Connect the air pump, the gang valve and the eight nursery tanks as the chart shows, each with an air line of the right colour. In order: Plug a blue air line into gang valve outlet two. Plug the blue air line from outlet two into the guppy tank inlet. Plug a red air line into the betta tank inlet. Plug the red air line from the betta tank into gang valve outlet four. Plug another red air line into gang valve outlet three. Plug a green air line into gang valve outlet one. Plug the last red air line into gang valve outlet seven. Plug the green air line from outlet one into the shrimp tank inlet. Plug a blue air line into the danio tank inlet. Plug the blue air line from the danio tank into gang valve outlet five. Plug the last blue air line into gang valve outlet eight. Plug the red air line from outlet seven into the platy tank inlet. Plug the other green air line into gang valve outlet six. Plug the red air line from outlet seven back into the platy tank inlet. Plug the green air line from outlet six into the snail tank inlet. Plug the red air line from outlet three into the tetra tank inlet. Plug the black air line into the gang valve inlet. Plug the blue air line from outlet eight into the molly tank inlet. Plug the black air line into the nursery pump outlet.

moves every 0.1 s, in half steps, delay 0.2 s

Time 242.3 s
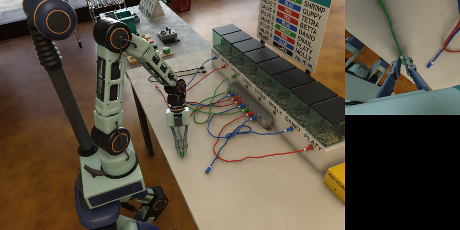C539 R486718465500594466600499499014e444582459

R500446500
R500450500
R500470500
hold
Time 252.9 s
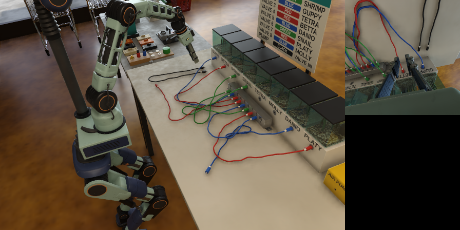C539 R512686606532594511468500595022e439590533

B500521500
B500518500
B500514500
B500510500
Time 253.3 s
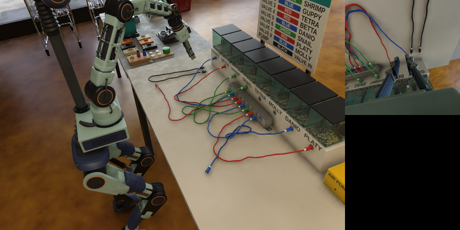C539 R508686616532594511468500595022e436590543

B500506500
hold
hold
hold
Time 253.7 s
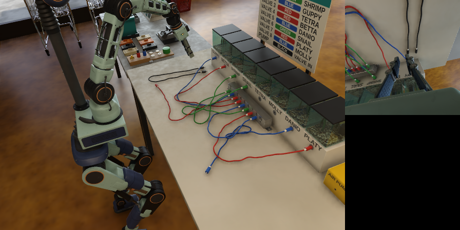C539 R507686620532594511468500595022e434590547

R480508502498492501500
R453516504500482503493
R425520505498464504500
R406524506496446508500
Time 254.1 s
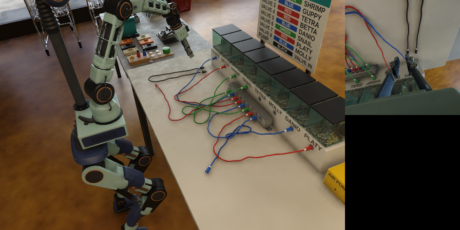C539 R505687620531594511466500594022e434590547

R401522509494436509500
R403520508494432509500
R405516508491430509500
R410516508490430507500
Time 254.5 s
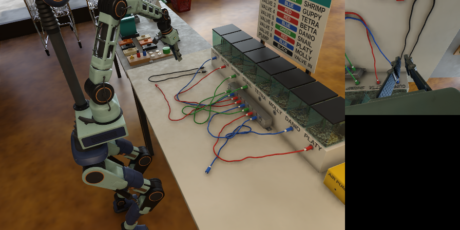C539 R487692622522596518435501576015e430586542

R411520509489430505500
R411524509489432505500
R409532511490432503500
R411544509490434503500
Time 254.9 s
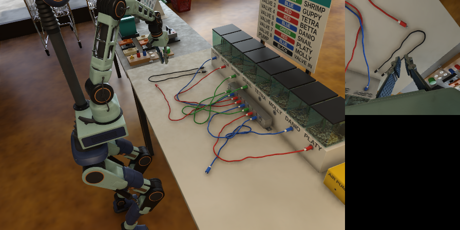C539 R466696624508598519405501532015e430586540

R418562509491440501500
R430576508493448500500
R456564504496466501500
R482542503497486500500
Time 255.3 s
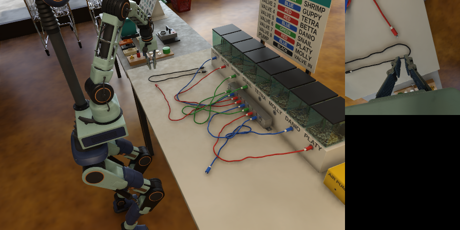C539 R448705627498599513401501484015e434589545

R497522500
R500510500
R502502499
hold
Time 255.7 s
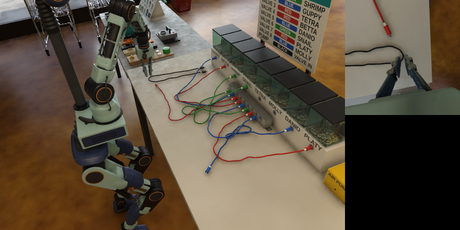C539 R442716628497600509405500468015e437593551

hold
R500500500500498500500
R500500500500494500500
R500502500500490500500
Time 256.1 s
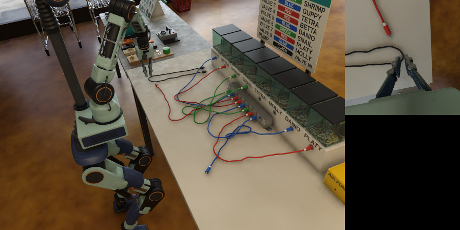C539 R442716627497599510405500469015e437593551

R498502501500488500500
R498502501501486502500
R500502500501486502500
R502502499500488500500
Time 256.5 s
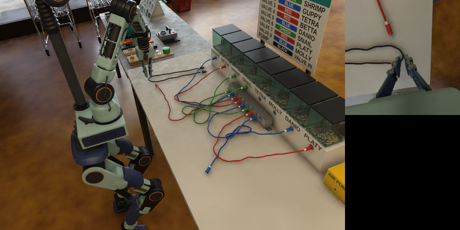C539 R441716628496599509408500461015e438594551

R499500498500488500500
R497500500500486500500
R497502500500486500500
R500504500500488500500
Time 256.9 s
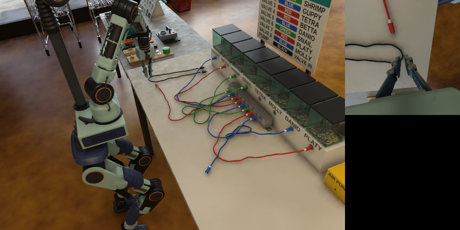C539 R441717627495599509412500452015e440594551

R500502500500488500500
R500500500500486500500
R500500500502486499500
R500502500502488499500
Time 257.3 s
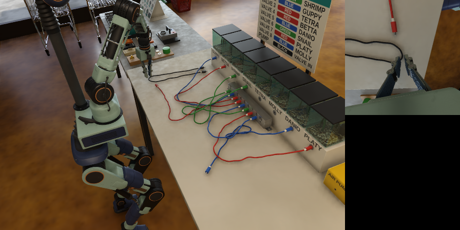C539 R441717627494599509417500444015e442595551

R500506500500494500500
R500510500
R500512500
R499512498
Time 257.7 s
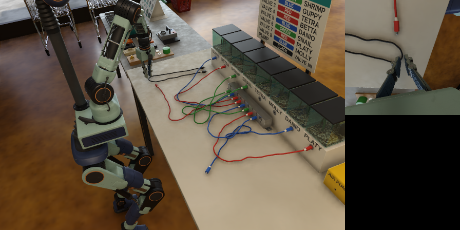C539 R441718627494599509421500438015e443596551

R500512500
R500510500
R498510501
R500512500
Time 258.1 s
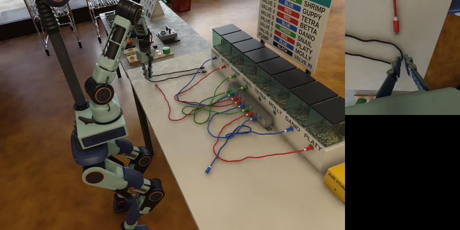C539 R441721627494599509421500438015e444597552

R500512500
R500512500
R499512498
R500510500
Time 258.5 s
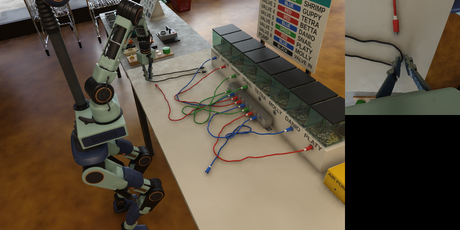C539 R441723627494599509421500438015e444598553

R500500500
hold
hold
hold
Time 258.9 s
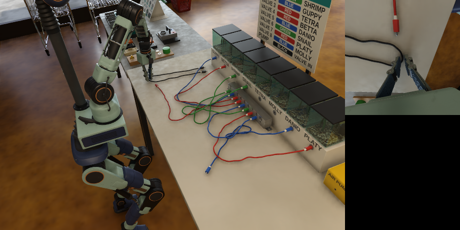C539 R441723627494599509421501438015e444598553

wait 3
R499502498500500500485
hold
R500502500
hold
hold
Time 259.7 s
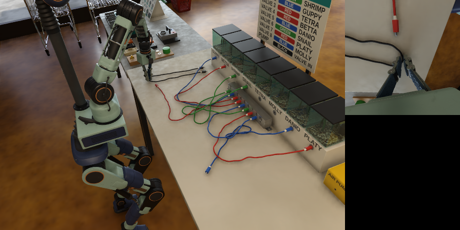C539 R441723627494599509421500438005e444598553

hold
hold
hold
R496490501
R487478499498498501500
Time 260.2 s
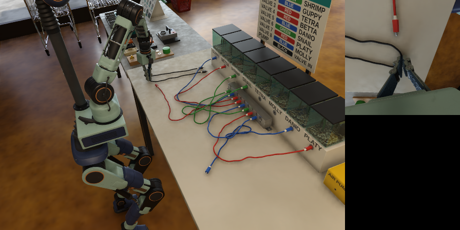C539 R441723627494599509421500438004e444598554

R468470496
R449470497
R436482496
R433498496
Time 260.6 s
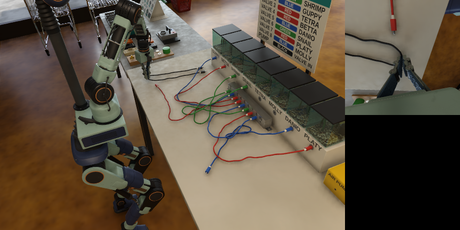C539 R438720627493599508422500438004e442596552

R438516495
R446526497
R464528498
R483520497
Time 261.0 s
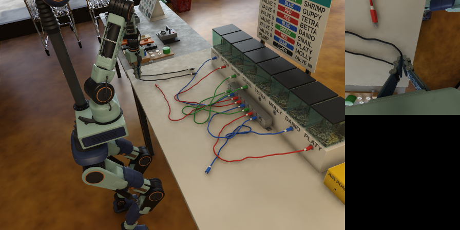C539 R424719626493599508422500437004e436593554

R494510499
R497504500500500500534
hold
R500500500
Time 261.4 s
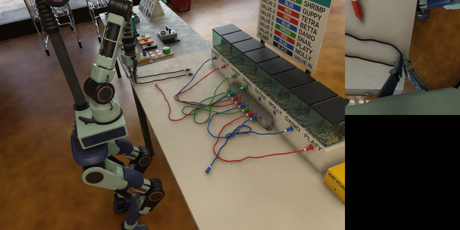C539 R419723626493599508422500438004e434594557

hold
hold
hold
R501498502
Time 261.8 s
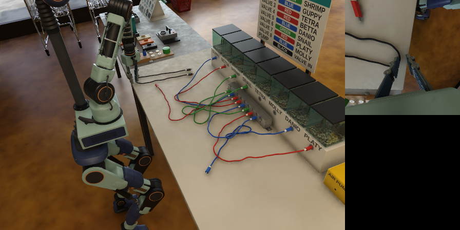C539 R419723626493599508422500437034e434594557

R501480502
R500458500
R500440500
R500438500
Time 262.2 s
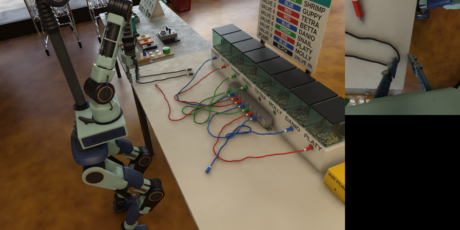C539 R419721626493599508422500437038e434594556

R500460500
R500484500
hold
hold
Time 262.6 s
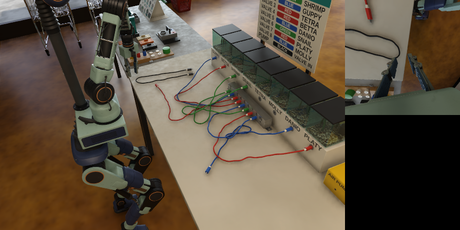C539 R419710626493599508422500437038e431589549

hold
R509484496500502500500
R525470487503504500492
R560478467509510506500
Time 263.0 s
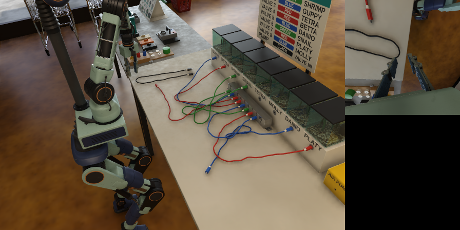C539 R419709626493599508422500438038e431589549

R596498449513516511500
R613506442516522513500
R612510440518524512500
R603528444517522510500
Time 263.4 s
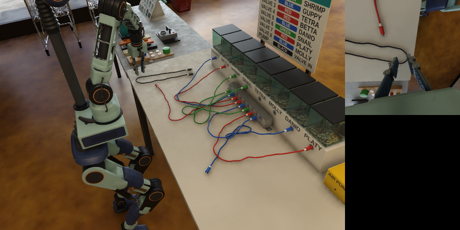C539 R434706618489598516416500445030e431586538

R585546454515518507500
R554548472510510503500
R519536489503504500500
R500522497
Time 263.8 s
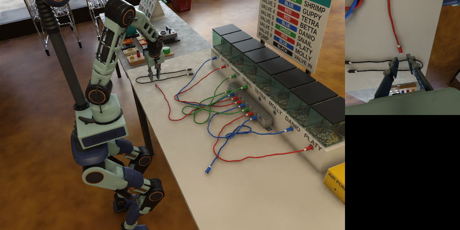C539 R455713607486594530409500458030e440588525

hold
R500502500
hold
hold
